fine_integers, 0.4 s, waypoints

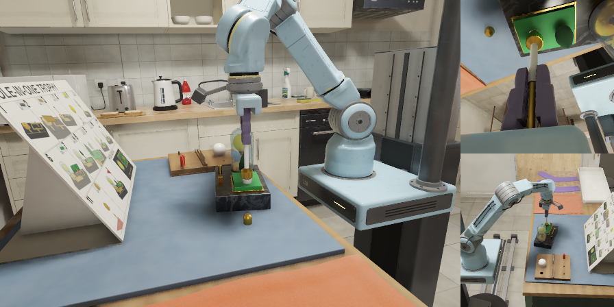R 484 216 152, 0 1 -100, -23 -97 0, 8. Base. Camera 669 757 279, -26 -93 -27, -96 28 -4
48384,21621,15222,-31148,3681,43,843,0,0,0

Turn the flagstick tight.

48228,21752,15218,-29095,11844,-58,0,0,3,1
